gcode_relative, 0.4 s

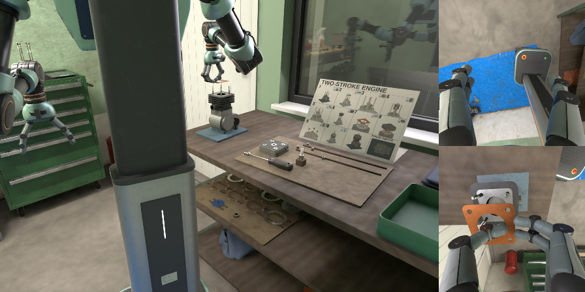R 490 -452 264, 0 0 -100, -32 95 0, 9, tips 0 -15 129, 12 11 131, -12 11 131. L 276 257 166, -1 0 -100, 0 -100 0, 126, tips 0 75 145, 12 -74 147, -12 -74 147. Base. Camera -801 109 540, 84 -38 -40, -42 -91 -2

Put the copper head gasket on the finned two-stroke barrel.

T1 G91 G1 X-2.7 Y-1.6 Z-2.2 A0.0 B0.0 C0.0 S0.0
